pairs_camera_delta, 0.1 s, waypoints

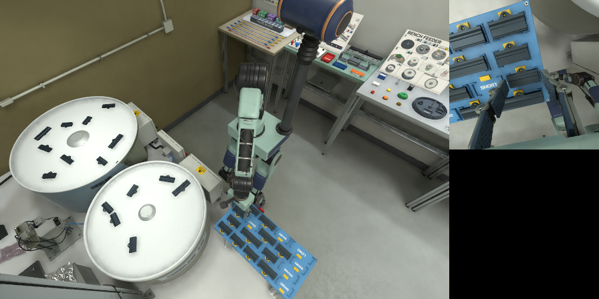R 68 276 1011, 2 57 82, -72 -56 40, 65. Base. Camera 1011, -3 -57 -82

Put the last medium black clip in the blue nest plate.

position x=-71 y=-41 z=-6 rotation rx=+0.0 ry=-3.2 rz=-4.9 | base forward=+1 left=-1 turn_left=+0.0
